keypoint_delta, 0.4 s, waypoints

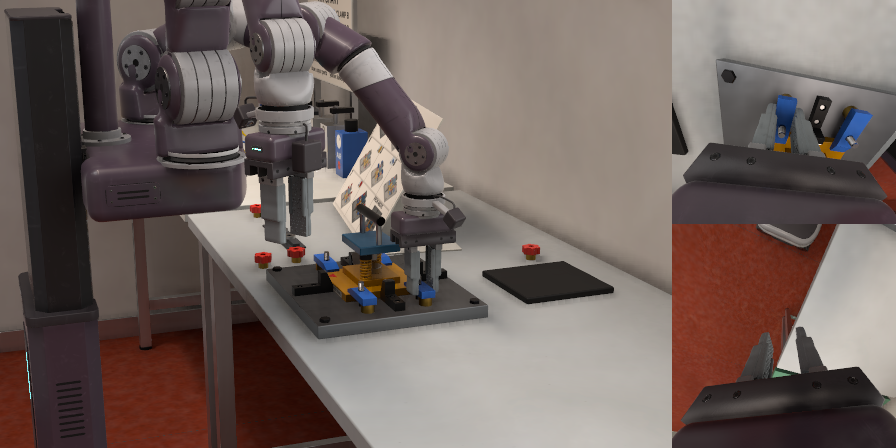R -64 341 1271, 0 100 0, 67 0 75, 34. L 134 541 1652, 0 100 0, -95 0 -31, 24. Base. Camera 592, 0 26 97, 100 1 0

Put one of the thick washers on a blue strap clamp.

R500500500497500496503500503 L500497501488501495511501502 B500501500
